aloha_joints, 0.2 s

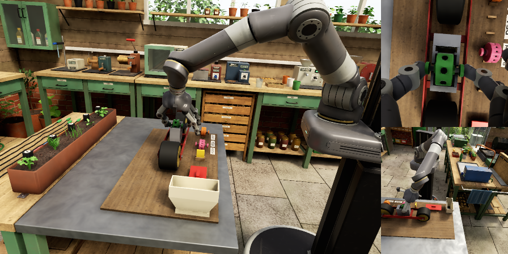R joints -54 51 -51 88 -1 62 158, 669 112 143, 14 -39 -91, -97 -24 -5, 52, tips 0 -39 175, 30 94 177, 0 36 177, -30 94 177. Torso joints 770. Camera 349 984 500, 26 -89 -37, -95 -30 6
[-0.946, 0.895, -0.884, 1.544, -0.017, 1.084, 2.750, 0.34, 0.000, -0.039, 0.175, 0.030, 0.094, 0.177, 0.000, 0.036, 0.177, -0.030, 0.094, 0.177, 0.770]

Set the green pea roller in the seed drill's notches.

[-0.940, 0.917, -0.873, 1.551, 0.007, 1.051, 2.762, 0.24, 0.000, 0.000, 0.160, 0.030, 0.094, 0.177, 0.000, -0.020, 0.149, -0.030, 0.094, 0.177, 0.770]
